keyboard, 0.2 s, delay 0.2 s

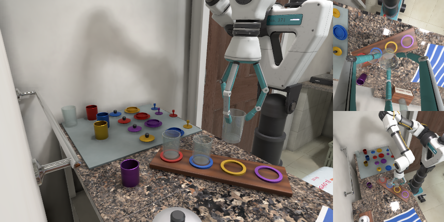R 185 216 543, -1 100 0, 35 1 -94, 51, tips 0 -30 199, 27 16 199, -28 17 199. Base. Camera 1310, 0 35 94, 100 -1 0

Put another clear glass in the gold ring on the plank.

> d1 f14 s1 x15
